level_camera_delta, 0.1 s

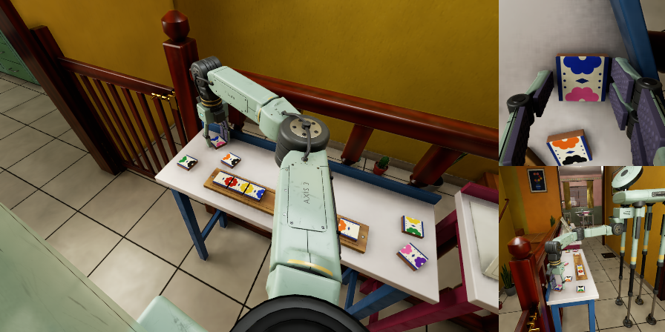R -115 546 625, 0 100 0, 78 0 62, 56. Base. Camera 570, 0 74 67, 100 0 0

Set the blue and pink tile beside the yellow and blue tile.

R500502500500500500485
